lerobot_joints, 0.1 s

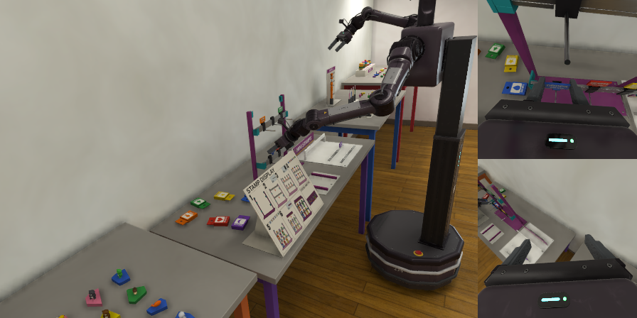R joints 116 60 -94 90 -59 23 83, 628 -221 582, 51 54 -66, 75 -66 4, 110. L joints -7 56 9 69 -30 -4 52, 546 622 197, 78 10 -62, 12 -99 -1, 48. Torso joints 848. Base. Camera -366 1824 800, 64 -66 -39, -75 -65 -11
{"right_j1.pos": 115.7, "right_j2.pos": 60.1, "right_j3.pos": -93.6, "right_j4.pos": 89.5, "right_j5.pos": -59.2, "right_j6.pos": 22.8, "right_j7.pos": 83.4, "right_grip.pos": 100, "left_j1.pos": -6.8, "left_j2.pos": 55.9, "left_j3.pos": 8.9, "left_j4.pos": 69.2, "left_j5.pos": -30.2, "left_j6.pos": -4.2, "left_j7.pos": 51.7, "left_grip.pos": 44, "t1.pos": 847.9, "forward.pos": 0.0, "left.pos": 0.0, "turn_left.pos": 0.0}

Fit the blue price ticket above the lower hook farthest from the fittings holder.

{"right_j1.pos": 115.7, "right_j2.pos": 60.1, "right_j3.pos": -93.6, "right_j4.pos": 89.5, "right_j5.pos": -59.2, "right_j6.pos": 22.8, "right_j7.pos": 83.4, "right_grip.pos": 100, "left_j1.pos": 0.1, "left_j2.pos": 54.9, "left_j3.pos": 4.4, "left_j4.pos": 64.0, "left_j5.pos": -30.5, "left_j6.pos": -4.0, "left_j7.pos": 49.7, "left_grip.pos": 43, "t1.pos": 847.9, "forward.pos": 0.1, "left.pos": 0.0, "turn_left.pos": 0.0}
